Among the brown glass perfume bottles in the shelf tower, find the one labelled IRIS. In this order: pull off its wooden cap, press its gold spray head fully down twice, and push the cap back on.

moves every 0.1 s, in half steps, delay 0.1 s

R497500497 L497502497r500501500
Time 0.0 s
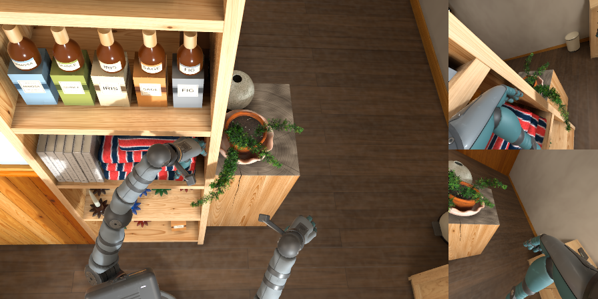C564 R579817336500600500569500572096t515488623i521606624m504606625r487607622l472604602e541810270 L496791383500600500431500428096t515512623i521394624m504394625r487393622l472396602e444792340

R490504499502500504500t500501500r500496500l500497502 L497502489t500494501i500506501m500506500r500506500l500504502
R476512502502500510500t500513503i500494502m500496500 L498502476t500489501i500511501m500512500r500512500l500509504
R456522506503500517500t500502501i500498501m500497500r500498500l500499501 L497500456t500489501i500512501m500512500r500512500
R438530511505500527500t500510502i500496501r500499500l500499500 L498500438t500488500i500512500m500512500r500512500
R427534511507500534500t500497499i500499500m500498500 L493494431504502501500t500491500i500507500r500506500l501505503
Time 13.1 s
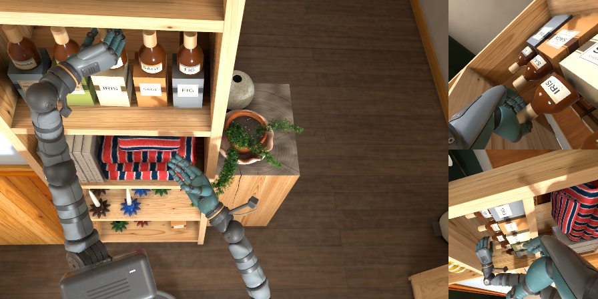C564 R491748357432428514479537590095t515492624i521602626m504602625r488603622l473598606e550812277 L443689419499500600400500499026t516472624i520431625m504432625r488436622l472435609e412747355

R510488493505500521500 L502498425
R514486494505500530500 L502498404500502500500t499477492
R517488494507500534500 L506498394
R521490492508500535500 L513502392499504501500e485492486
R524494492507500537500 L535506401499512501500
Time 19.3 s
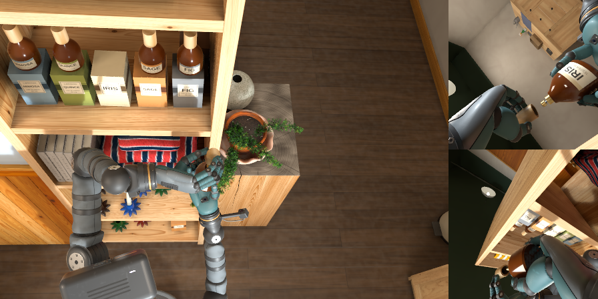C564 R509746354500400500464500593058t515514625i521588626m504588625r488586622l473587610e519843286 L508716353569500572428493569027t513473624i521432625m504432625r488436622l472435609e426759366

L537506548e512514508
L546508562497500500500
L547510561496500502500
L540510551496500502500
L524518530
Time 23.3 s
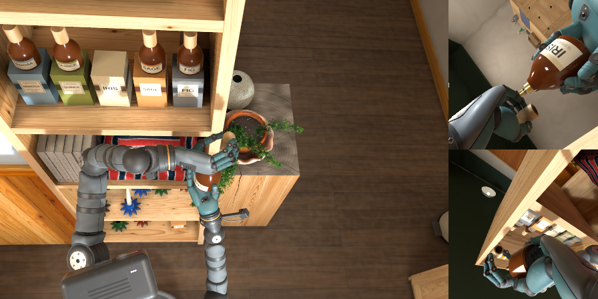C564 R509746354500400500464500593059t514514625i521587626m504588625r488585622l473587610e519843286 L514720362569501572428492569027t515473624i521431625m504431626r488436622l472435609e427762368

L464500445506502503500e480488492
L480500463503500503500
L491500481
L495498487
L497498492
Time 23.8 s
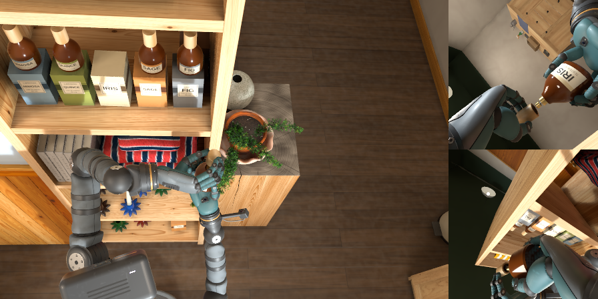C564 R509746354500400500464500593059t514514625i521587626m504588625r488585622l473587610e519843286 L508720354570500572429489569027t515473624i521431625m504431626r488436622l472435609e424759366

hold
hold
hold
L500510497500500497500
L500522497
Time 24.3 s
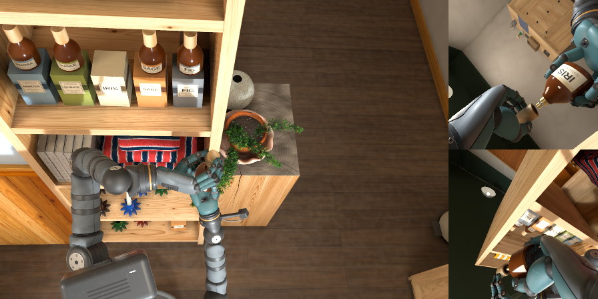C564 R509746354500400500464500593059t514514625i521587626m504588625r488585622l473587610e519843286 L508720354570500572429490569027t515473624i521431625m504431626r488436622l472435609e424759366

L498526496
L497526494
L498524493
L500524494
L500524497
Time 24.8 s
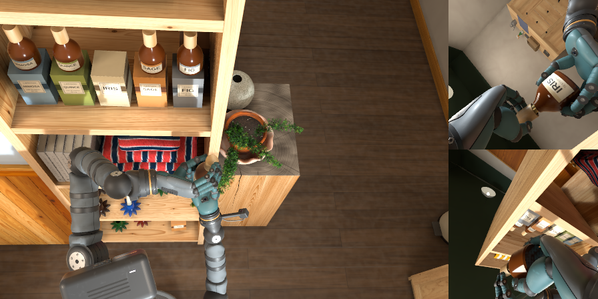C564 R509746354500400500464500593059t514514625i521587626m504588625r488585622l473587610e519843286 L508727354570499572428490569027t515473624i521431625m504431626r488436622l472435609e421763369

L500524497
L500528497500500500500
L500528497499500501500
L501524496
L504518496t507475491
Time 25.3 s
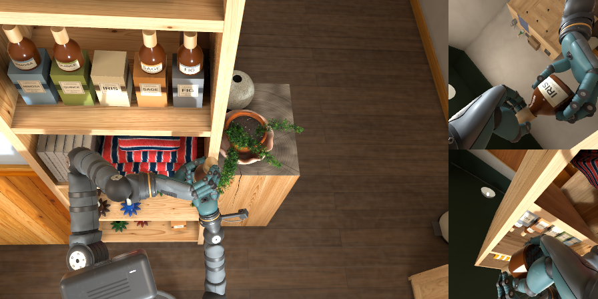C564 R509748355500400500464500593058t512514624i521587626m504588625r488585622l473587610e518844286 L507731354570497572428492569026t511472624i520431625m504431625r488436622l472435609e419767370

L504506496
L504496496
L501492496
L501490496t508476491i500514496
L501490496
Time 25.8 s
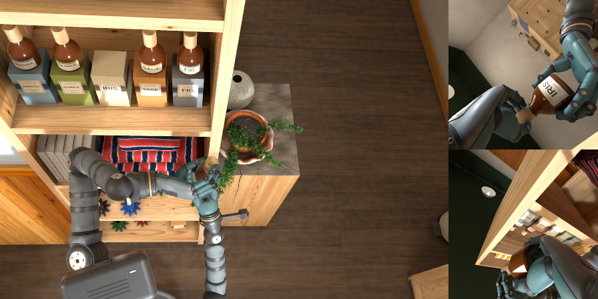C564 R509746354500400499464500593058t513514625i521587626m504588625r488585622l473587610e519843286 L507729354570499572428491569026t514472624i521431625m504431625r488436622l472435609e420765370

L501492496
hold
hold
hold
Rt502519497i499490500m500493499
Rt500501500i500500501m500499500
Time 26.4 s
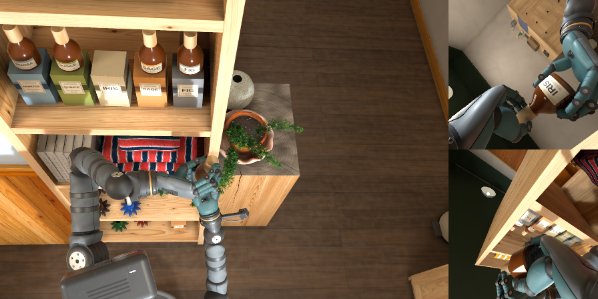C564 R509746354500400500464500593059t513514625i521587626m504588625r488585622l473587610e519843286 L508728354570499572428491569026t516472624i521431625m505431625r488436622l472435609e421765369

Rt500499500i500501500m500501500r500501500l500501500
Rt500499500i500502500m500502500r500502500l500502500 L500498494t504476492
Rt500499500i500502500m500503500r500503500l500503499
Rt500499500i500503500m500503500r500504500l500503499
Rt500490499i500509499m500508500r500508500l500508497
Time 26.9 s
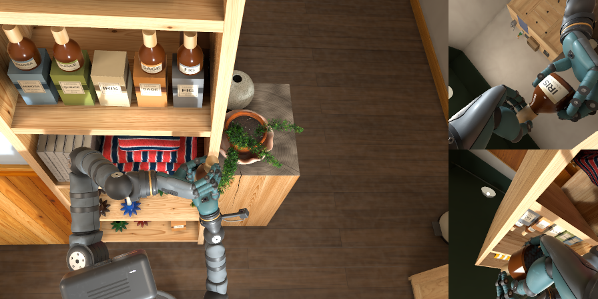C564 R509746354500400500464500593066t514509625i521591626m504591625r488588622l473589609e519843286 L508728354570499572428491569026t516472624i521431625m505432625r488436622l472435609e421765369

Rt501486499i500510499r500507500
Ri500507499m500504500r500504500
Rt501496500i500501500m500499500l500501500 Lt501476492
Rt501502500i500497500m500497500r500499500
Ri500496500m500497500
Rt500503500i500496500 Lt500476492m500507498
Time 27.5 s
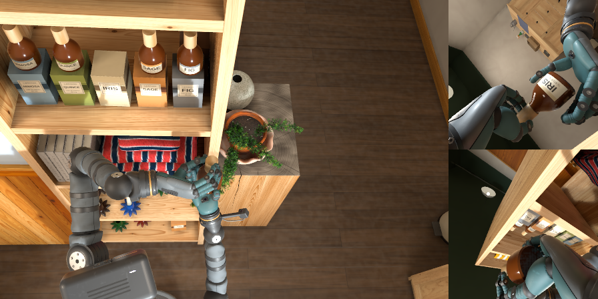C564 R509746354500400500464500593081t515499624i521596625m504595625r488594622l473595607e519843286 L508728354570499572428491569026t518472624i521430625m505432625r488436622l472435609e421765369

Ri500497500
hold
hold
hold
R501498493 Lt499476492
hold
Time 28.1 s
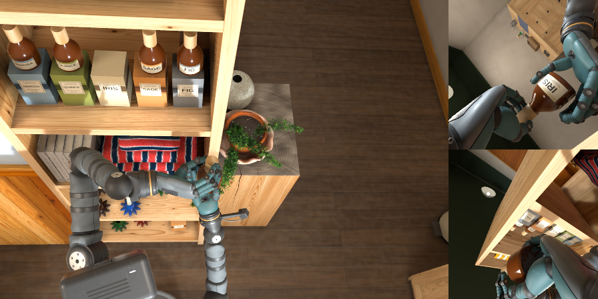C564 R509746354500400500464500593078t515500624i521594625m504594625r488594622l473595607e519843286 L508728354570499572428491569026t517472624i521430625m504432625r488436622l472435609e421765369

hold
hold
hold
Rt500495500i500505500m500505500r500505500l499504498 L501480496
Rt500494500r500506500 L501458496
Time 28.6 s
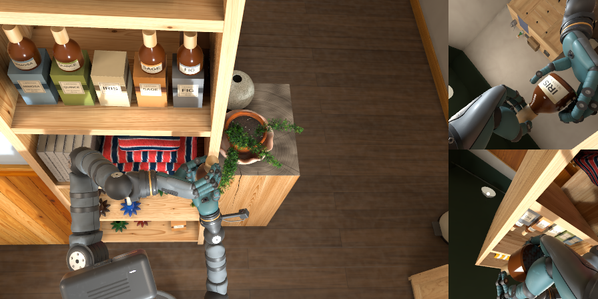C564 R509746354500400500464500593080t515499624i521595625m504595625r488595622l473596606e520843286 L508727354570499572428491569026t515472624i521430625m504431625r488436622l472435609e421764369

Rm500505500 L503438494e519466482
L504426496e522458477
L501420496
L494424500501496499500
L466438513501486499500
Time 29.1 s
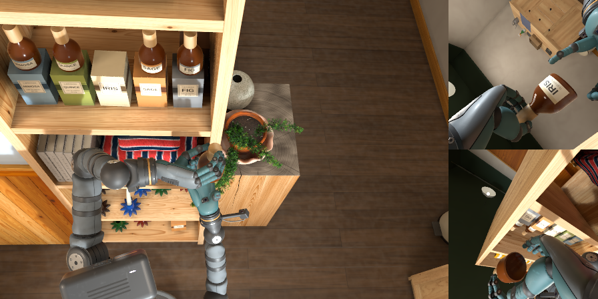C564 R509746354500400500464500593090t515494624i521599625m504599625r488600622l472599605e519843286 L508709354569499572428491569026t515472624i521430625m504431625r488436622l472435609e426755364

L439452525501478499500
L419464534501472496500
L412474539501470496500
L411480540503468497500
L414480540503468497500e459498489
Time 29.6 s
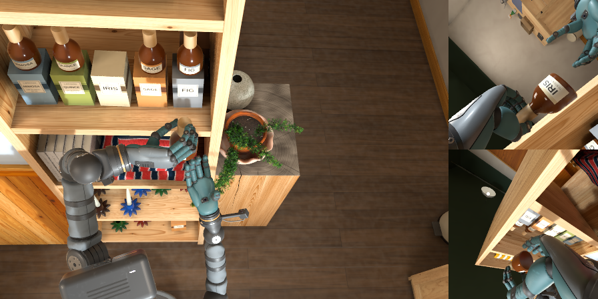C564 R509746354500400500464500593090t515494624i521599625m504599625r488600622l472599605e519843286 L488698364551497586414492550026t515472624i521430625m504431626r488436622l472435609e421749359

L415480538501468499500e460496487
L414478537501468499500e467496488
L414478537503468497500e471498490
L414480540501470496500
L414480543500470497500
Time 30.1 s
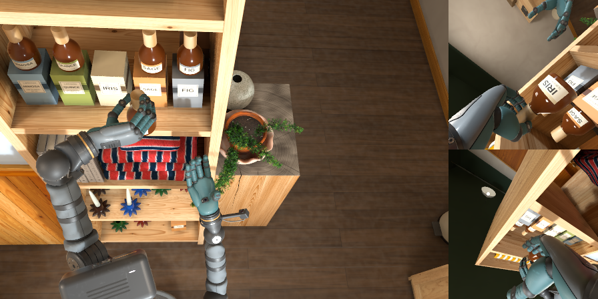C564 R509746354500400500464500593090t515494624i521599625m504599625r488600622l472599605e519843286 L460693379520495598402495519026t515472624i521430625m504431626r488436622l472435609e409748355

L418480547501470499500
L434484556501476499500
L454488567501482499500
L476494576
L489498580501496501500
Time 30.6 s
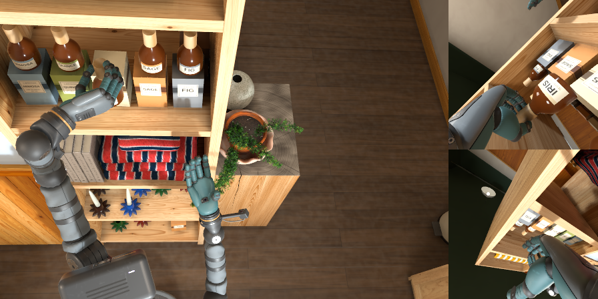C564 R509746354500400500464500593090t515494624i521599625m504599625r488600622l472599605e519843286 L443689397500495600400496500026t515472624i521430625m504431626r488436622l472435609e406749355

L496500581
L499500578
L498498561501500499500
L499498543
L501498523
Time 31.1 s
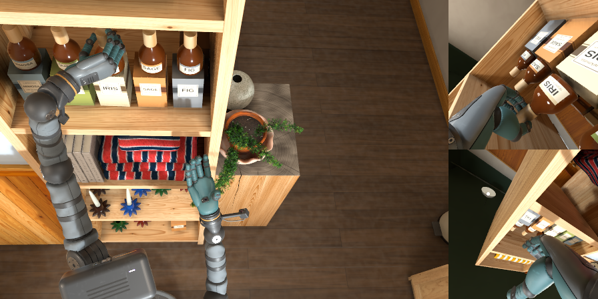C564 R509746354500400500464500593090t515494624i521599625m504599625r488600622l472599605e519843286 L442690418499494600400496499026t515472624i521430625m504431626r488436622l472435609e410750357

L502498507
L501498499
hold
hold
hold
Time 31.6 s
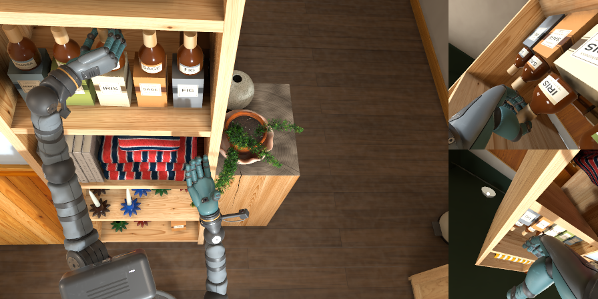C564 R509746354500400500464500593090t515494624i521599625m504599625r488600622l472599605e519843286 L443690420499494600400496499026t515472624i521430625m504431626r488436622l472435609e411750357

hold
L500504494499498501500
L500510494496498504500
L500512494
L501510493
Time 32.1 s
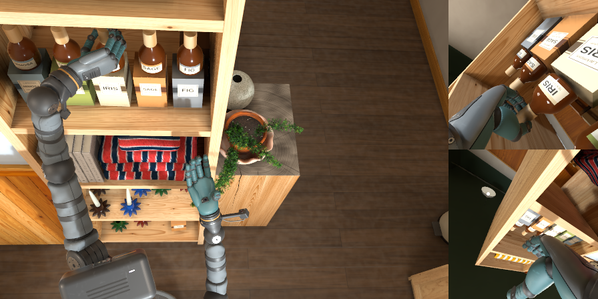C564 R509746354500400500464500593090t515494624i521599625m504599625r488600622l472599605e519843286 L443692420498496600400494498026t515472624i521430625m504431626r488436622l472435609e410750357

L501508496e492506503
L500504494
L498502496499500501500
L501502499
Lt503476492m500509497
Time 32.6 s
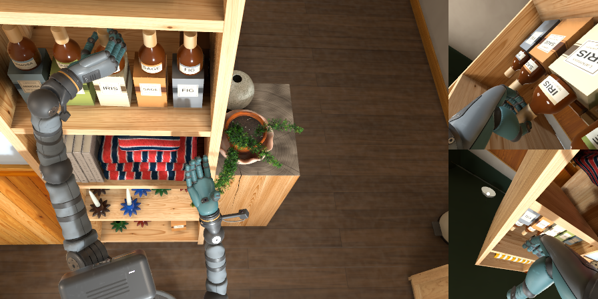C564 R509746354500400500464500593090t515494624i521599625m504599625r488600622l472599605e519843286 L443693419499496600400493498026t514472624i521430625m504431626r488436622l472435609e409752358

hold
Lt502482494i500511497m500507498
Lt501494498i500504499m500502499
Lt500501500i500499500m500499500r500499500l500499500
Lt500501500i500498500m500498500r500498500l500498500
Lt500501500i500498500m501498500r500497500l500497500
